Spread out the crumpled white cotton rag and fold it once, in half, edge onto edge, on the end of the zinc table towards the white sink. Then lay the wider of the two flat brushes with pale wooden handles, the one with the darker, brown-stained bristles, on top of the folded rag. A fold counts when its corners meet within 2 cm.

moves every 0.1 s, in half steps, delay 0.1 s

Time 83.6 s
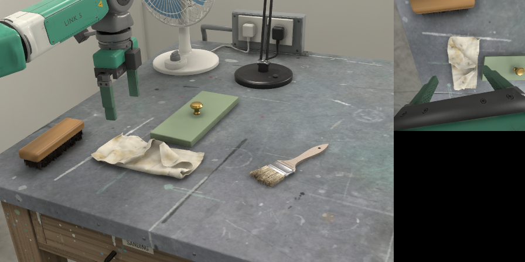C529 R455606481500600500532500595093e400555414

R526546472501566498460e487530500
R529550472501572498460e487530500
R529552469501574498463
R526550472501574498500
R523550477501570498500
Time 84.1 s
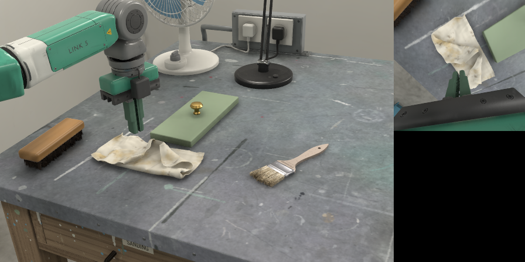C529 R461618474501600501578499563003e398563415

R522558482501556498500
R522568484501538498500e491534511
R519566489500520497500
R512556494
R507542501
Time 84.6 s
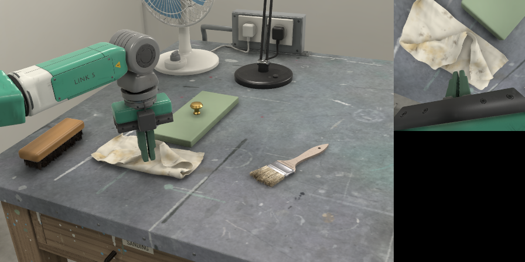C529 R466632470502600501595497532003e396572418

R504532501
R503518500
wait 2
R500504500
R506504502500500500540
R518504506500500500540
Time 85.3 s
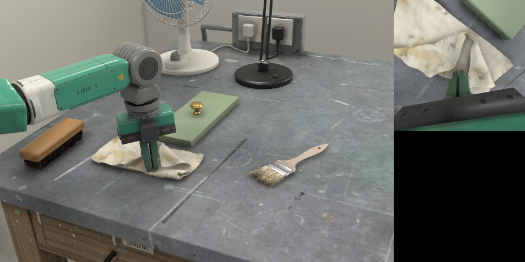C529 R467637470503600501595497532003e395575419

R530504511500500500540
R533504513500500500540
R533504513500500500540
R533504513501500498540
R533504513501498498526e525492517
